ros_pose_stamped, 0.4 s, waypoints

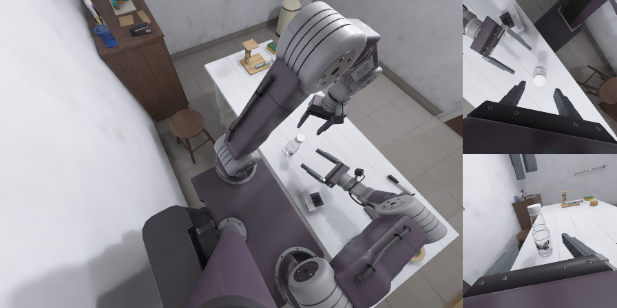R 426 84 124, -21 94 -26, 98 22 0, 106. L 405 186 277, 0 0 -100, -61 79 0, 70. Camera -31 50 826, 17 32 -93, 88 -48 0
right_pose: {position: {x: 0.4257, y: 0.0844, z: 0.1238}, orientation: {x: -0.496, y: -0.621, z: -0.380, w: 0.473}}
right_gripper: {position: 0.1055}
left_pose: {position: {x: 0.4052, y: 0.1858, z: 0.2774}, orientation: {x: 0.321, y: -0.947, z: 0.002, w: 0.001}}
left_gripper: {position: 0.0696}

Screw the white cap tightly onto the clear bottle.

finished: true
